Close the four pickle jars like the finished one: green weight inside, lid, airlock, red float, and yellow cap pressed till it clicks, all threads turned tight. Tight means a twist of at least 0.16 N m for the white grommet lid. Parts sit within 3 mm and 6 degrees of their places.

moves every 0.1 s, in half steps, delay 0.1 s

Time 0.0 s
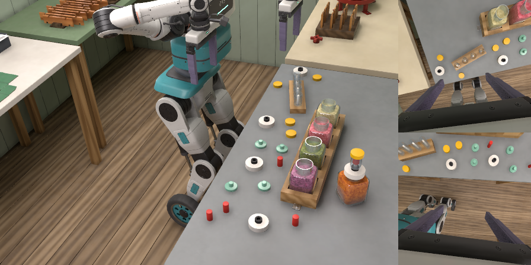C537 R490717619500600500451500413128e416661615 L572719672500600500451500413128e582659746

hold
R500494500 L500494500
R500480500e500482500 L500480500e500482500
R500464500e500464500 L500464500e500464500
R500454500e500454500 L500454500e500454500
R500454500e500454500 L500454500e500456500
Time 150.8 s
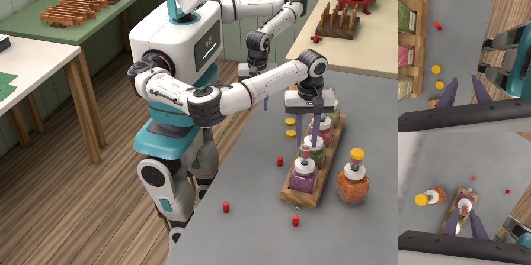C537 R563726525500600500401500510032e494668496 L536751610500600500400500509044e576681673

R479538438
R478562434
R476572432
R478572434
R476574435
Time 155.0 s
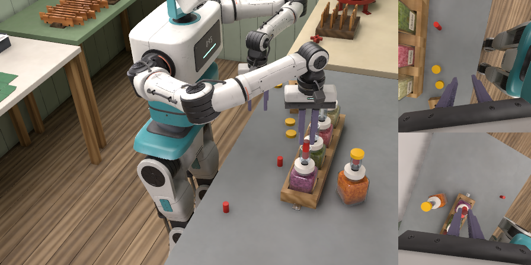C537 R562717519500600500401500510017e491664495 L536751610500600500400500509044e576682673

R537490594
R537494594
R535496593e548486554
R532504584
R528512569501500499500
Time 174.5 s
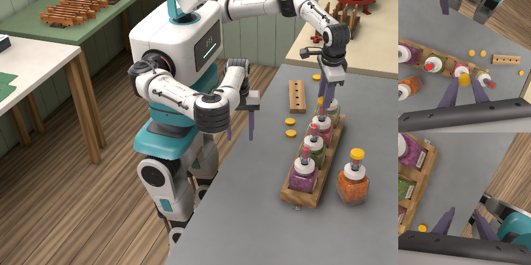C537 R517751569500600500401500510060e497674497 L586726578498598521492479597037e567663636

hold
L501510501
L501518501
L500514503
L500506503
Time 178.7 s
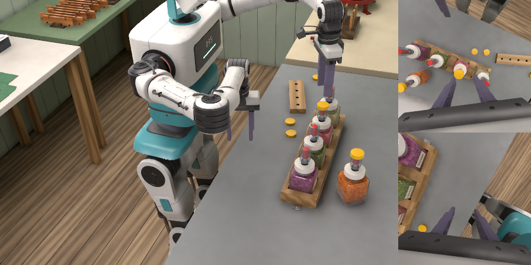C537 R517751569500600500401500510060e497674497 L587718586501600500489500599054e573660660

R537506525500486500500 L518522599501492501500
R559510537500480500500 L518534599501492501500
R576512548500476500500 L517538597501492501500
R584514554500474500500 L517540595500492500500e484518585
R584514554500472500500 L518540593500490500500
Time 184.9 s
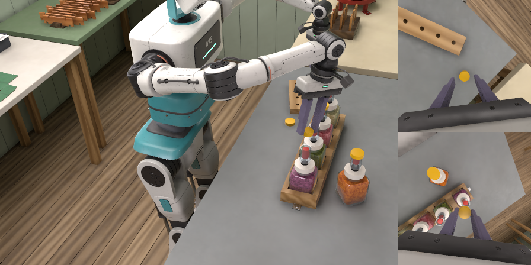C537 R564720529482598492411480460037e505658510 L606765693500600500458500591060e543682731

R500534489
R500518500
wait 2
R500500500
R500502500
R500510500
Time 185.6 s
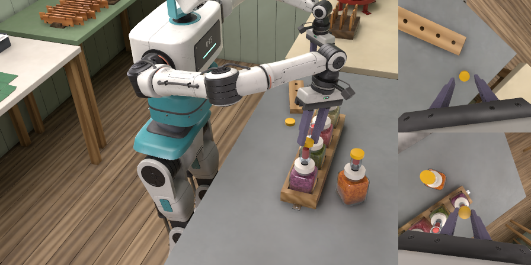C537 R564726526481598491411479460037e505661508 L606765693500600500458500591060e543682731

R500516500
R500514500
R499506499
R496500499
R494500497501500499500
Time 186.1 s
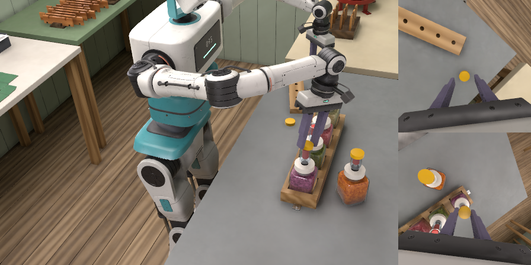C537 R563728526481598491411479460037e505663507 L606765693500600500458500591060e543682731

R496502499505500489500
R499504499508500480500
R499504499511500474500
R500504500511500477500
R501504501508500486500
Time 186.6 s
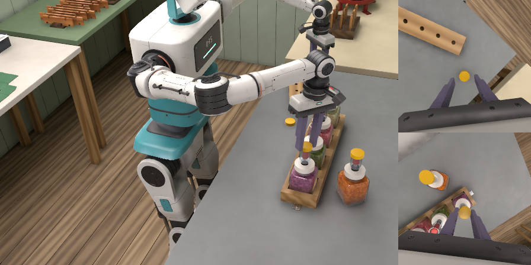C537 R562729526494600497409493459037e497663500 L606765693500600500458500591060e543682731

hold
R501502501
hold
hold
R500508500
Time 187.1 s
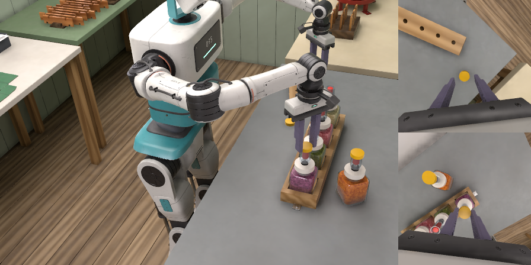C537 R563730526500600500409500459037e493664496 L606765693500600500458500591060e543682731

R500516500
R500518500
R500524500
R500532500
R500538500
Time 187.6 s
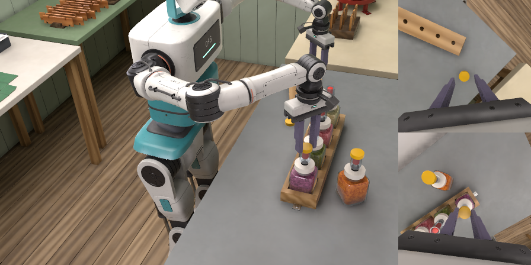C537 R563731526501600500409501459037e494665496 L606765693500600500458500591060e543682731

R499538501
hold
hold
hold
R500518500 L504514499
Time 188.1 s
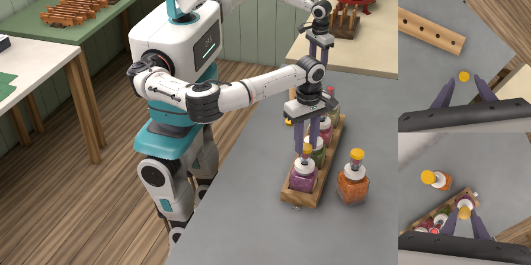C537 R563732526501600500409501459037e494665496 L606765693500600500458500591060e543682731

R500506500 L504528499
R500504500 L501536499
L500536500
L500528500
L501516499
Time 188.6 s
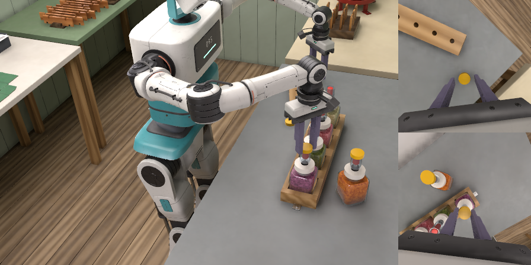C537 R563732526500600500409500459036e494665496 L606772693500600500458500591060e545683730

hold
L500502500
R499502501500500500517 L500502500500500500460
L501500501500500500460
L503500500500500500460
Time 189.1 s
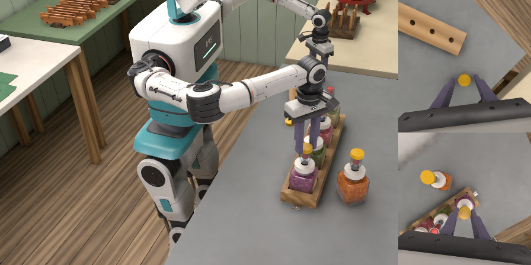C537 R563732526500600500409500459036e494665496 L606775693500600500458500591060e545683730

hold
hold
L499500501500500500462
R501498499 L499498501
R500478500 L500482500
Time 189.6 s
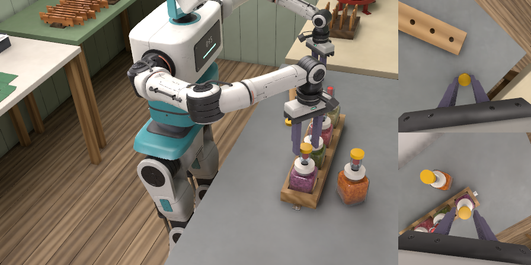C537 R563732526500600500409500459053e494665496 L607774693500600500458500591037e545683730

R494456497 L500466494
R467452491e470474488 L495452470501500501500
R437462481500500500506e444480471 L493446444503500503500
R413474474e426490462 L493440421506500503500
R402480469e412498459 L492442411506500503500e545480463
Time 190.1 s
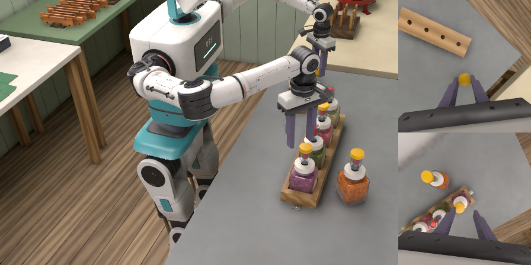C537 R556723524501600500409500459053e487661493 L606765687500600501458499591037e546682729

R396482469 L490444407506500503500
R395484471 L490444407506500503500
R396488469 L489446405507500504500
R401494470 L490446404507500504500
R422502477 L491446403506500503500e548470424
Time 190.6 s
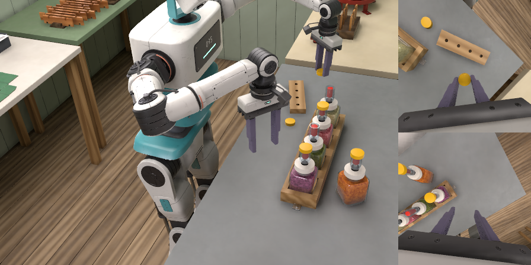C537 R528718516501600500409501459059e461663483 L603749662497600507458492591037e559677716

R446508484 L491446405506500503500e541466423
R474506492 L491446405504500504500
R491502497 L491448405504500504500
L491450405506500503500
L490450404504500501500
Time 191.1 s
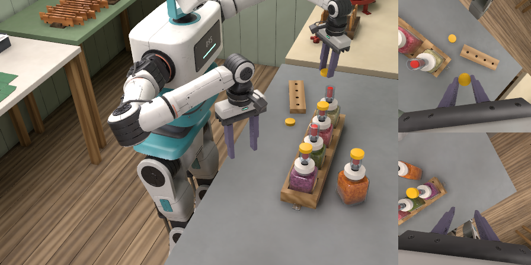C537 R516719512501600500409501459059e448667482 L601734636494599513459486590037e571669694

L490450401504500501500e513468398
L490456404506500503500e505470394
L492474411504500501500e501484398
L493494424503500500500e496496418
L495514456
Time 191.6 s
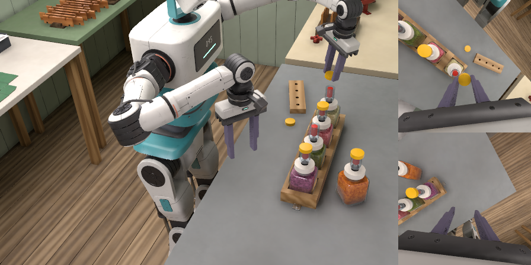C537 R516719512500600500409500459059e449667482 L598722607491598519459480589037e574662661

L500524486
L501518501
hold
R500502500
hold
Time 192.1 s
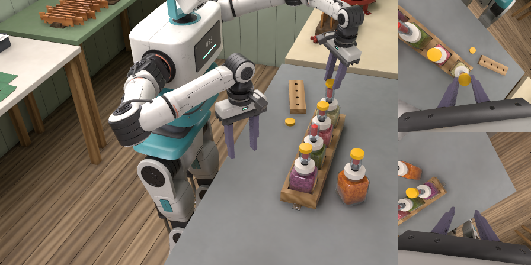C537 R516719512500600500409500459059e449667482 L598726604492598519459479589037e574664660

hold
hold
L500510500
L500516500
L501514501
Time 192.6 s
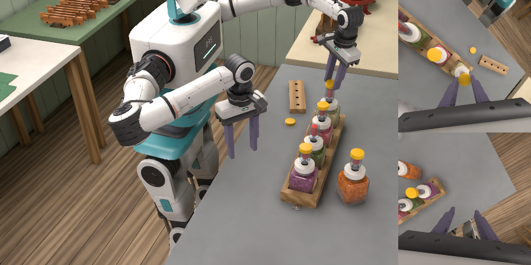C537 R516719512500600500409500459059e449667482 L598727604492598519459479589037e574664660

L500506503
L499502504
L497500506
L499502504490500496500
L500502503480500492500
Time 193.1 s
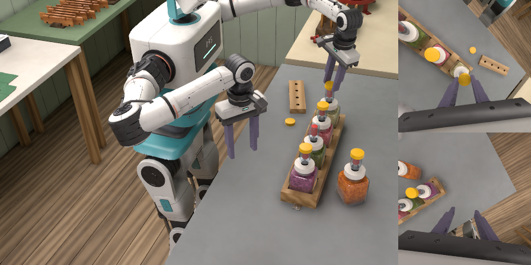C537 R516719512500600500409500459059e449667482 L598729605492598518459480589037e574665661

L500504503474500489500
L500504500476500490500
L500504497486500495500
L499504499
L499504499
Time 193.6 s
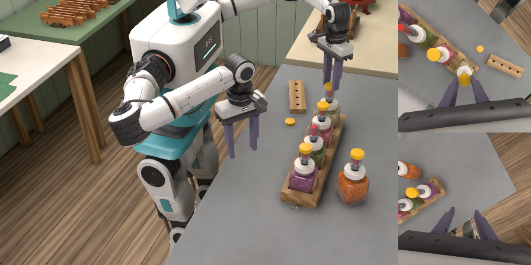C537 R516719512500600500409500459059e449667482 L598729605500600500458500591037e575667676

L500502500
hold
hold
L500508500
L500514500
L500518500
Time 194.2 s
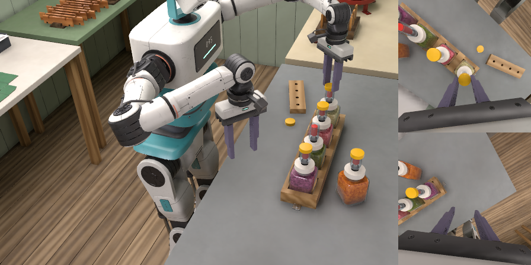C537 R516719512500600500409500459059e449667482 L598730605500600500458499591037e575667676

L500526500500500500500
L500532500
L499538501
L499538501
hold
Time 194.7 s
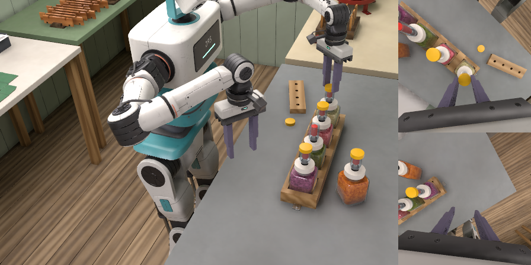C537 R515719512501600500409501459059e449667482 L598731605501600500458501591037e575668676

hold
hold
L500518500e500500500
L500506500500500503517e499492501
L499504501e500496500
L499502501
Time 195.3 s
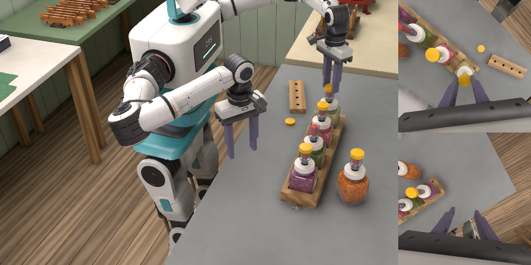C537 R516719512500600500409500459059e449667482 L598732605500600500458500591037e575667676

hold
hold
hold
L500496500
R500500500 L500478500
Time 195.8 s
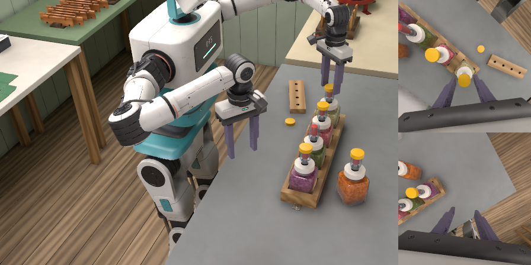C537 R516719512500600500409500459059e449667482 L598732605500600500458500591054e575667677

L496458501
L472462512
L442478525501500499506
L423494534
L413508538501500501500e489496548
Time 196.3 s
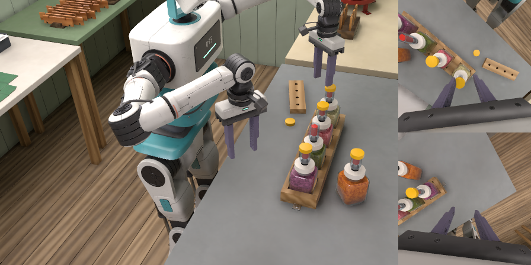C537 R516719512500600500409500459059e449667482 L589724608501600500458501591054e573664681

L416532535e491504544
L426554531
L442576525
L459590516
L473598510
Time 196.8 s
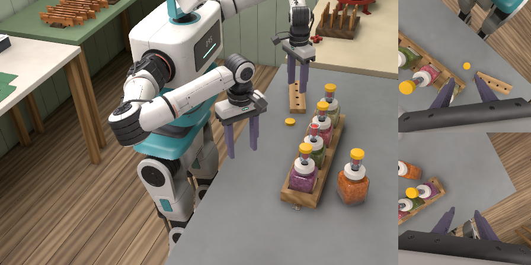C537 R516719512500600500409500459059e449667482 L570738617501600500458500591060e572668691

L485598507e504538501
L492590506e503534503
Re501494501 L496578501e500534497
L499558499e504526493
L500538500
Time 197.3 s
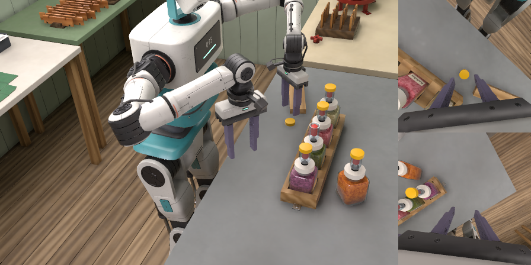C537 R516719512500600500409500459059e449667482 L567762618500600501458499591060e573678691

L500520500
hold
hold
hold
hold
L500512500
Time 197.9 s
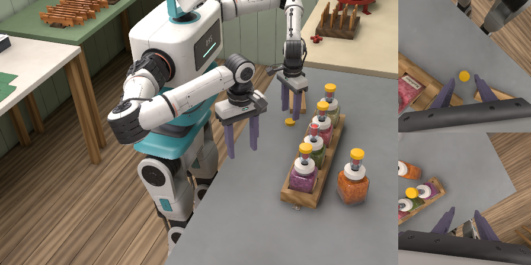C537 R516719512500600500409500459059e448666482 L567765618500600500458500591060e573681691

L500526500
L499536499
L500538500
L500530500
L500518500
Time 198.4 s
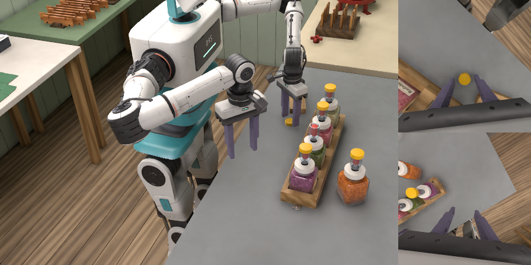C537 R516719512500600500409500459059e448666482 L567774618500600500458499591060e573685689

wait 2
L500500500500500500460
L500500500500500500460
L500500500500500500460
hold
L500500500500500500460
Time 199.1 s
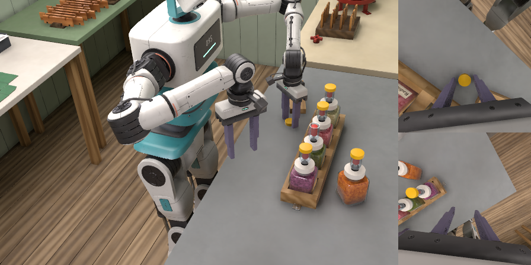C537 R516719512500600500409500459059e448666482 L567775618500600500458500591037e573685689

L500500500500500500463
L500496500
L500482500
L500466497
L501452479497500500500
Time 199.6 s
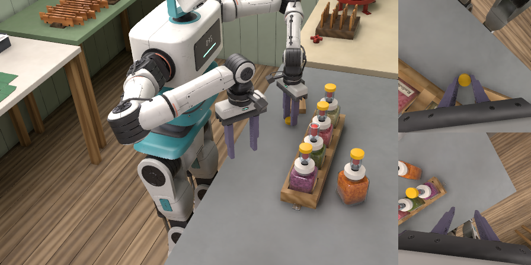C537 R516719512500600500409500459059e448666482 L567772618500600500458500591037e573685689

L504444456496500499500
L508438438494500497500e509470453
L509436428494500497500e511468449
L509436425494500497500e508468446
L509438422491500497500
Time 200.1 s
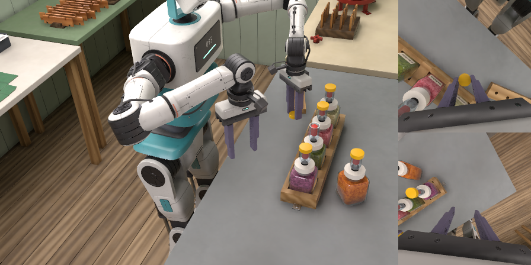C537 R516718512500600500409500459059e448666482 L568755603502600496458504591037e575678681

L509440422491500497500
L509436422493500496500
L509438422493500496500
L509438422493500496500
L509440422493500496500
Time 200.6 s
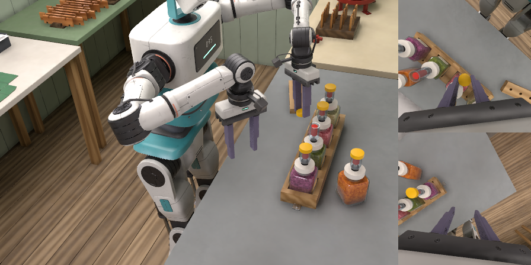C537 R516719512500600500409500459059e448667482 L571739582505599490458511590037e576670665

L509442419490500496500e488474441
L510442418490500496500e484472439
L510448418493500496500e479476435
L507464424494500497500e479486438
L506484436494500497500e482496449
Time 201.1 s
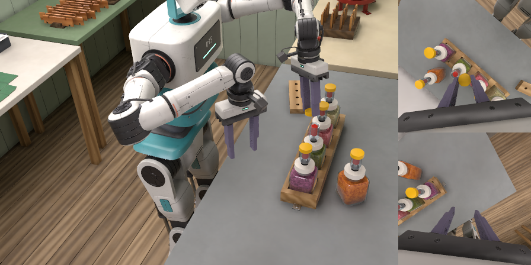C537 R516719512500600500409500459059e448666482 L573724560507598484459518589037e572664648

L505508463
L503524489
L500518500
L501506501
hold
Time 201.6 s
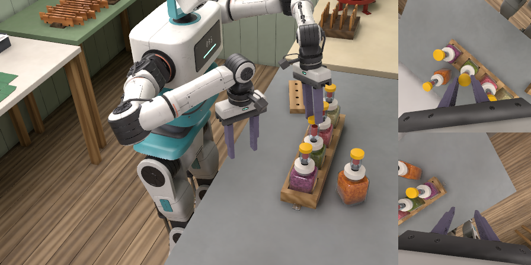C537 R516719512500600500409500459059e448667482 L574726553509598481459520589037e570665641

hold
L500510500
L501518501
L501514501
L501504499
L501502496
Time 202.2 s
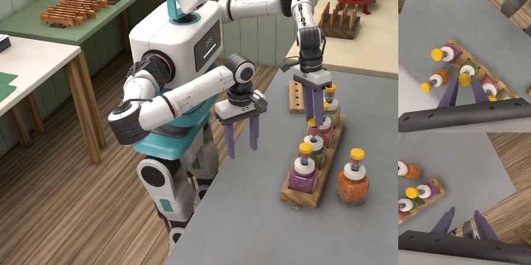C537 R516719512500600500409500459059e448667482 L574728553509598481459521589037e570666641

L501502493
L501502496510500504500
L501504499520500508500
L501506499526500511500
L500506500524500510500
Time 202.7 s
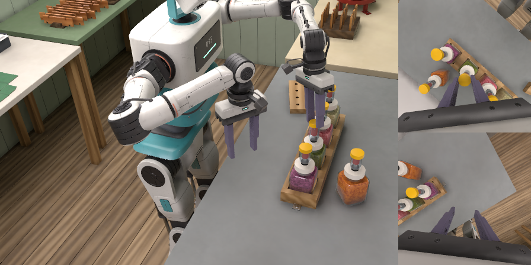C537 R516719512500600500409500459059e448666482 L575729552505599489458513590037e567667635

L499504501514500505500
L499504501
hold
hold
hold
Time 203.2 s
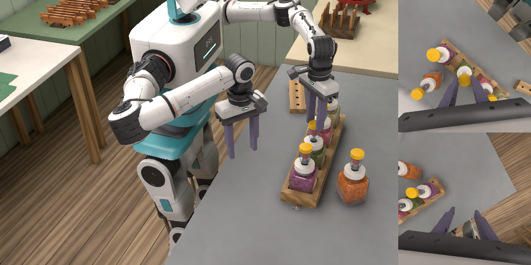C537 R516719512500600500409500459059e448666482 L574730552500600500458500591037e563668626

L500506500
L500514500
L501518501
L501524501
L501532501501500501500
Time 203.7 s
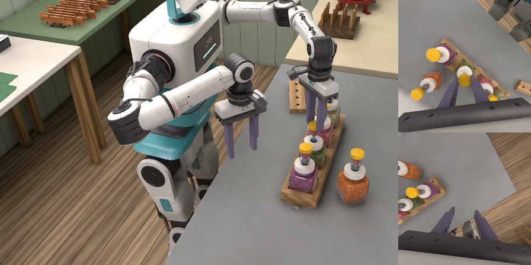C537 R516719512500600500409500459059e448666482 L574731552501600500458501591037e563668627

L501536501
hold
hold
hold
L501532501
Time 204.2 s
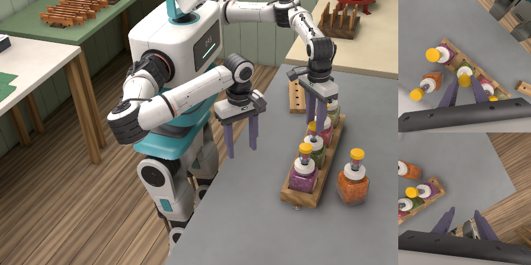C537 R515719512500600500409500459059e448667482 L574731552501600499458501591037e563669627

L501530501
L501518501
L501506501501500501517
L501502501e500496500
Le499490499
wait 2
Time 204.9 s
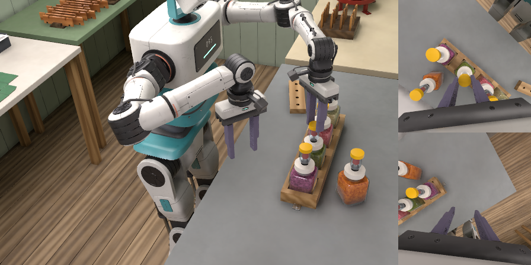C537 R516719512500600500409500459059e448666482 L575731552500600500458500591037e563668627

hold
L500496500
L499478501
L497456503
L483450517
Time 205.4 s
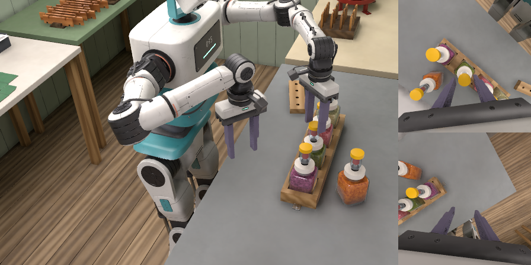C537 R516719512500600500409500459059e448666482 L575730552500600500458500591054e563667627

L464456535500500500526
L448462550
L439466560
L436474563e518476556
L439480560e512478548
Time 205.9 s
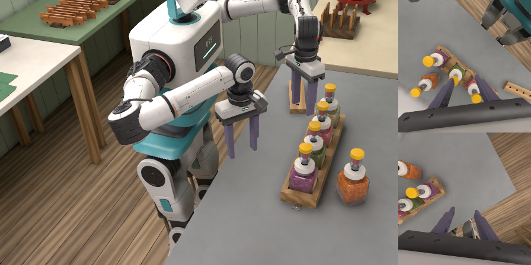C537 R516719512500600500409500459059e448666482 L564718562501600499458501591075e567660637

L451492547e509488534
L467504532
L483506514
hold
hold
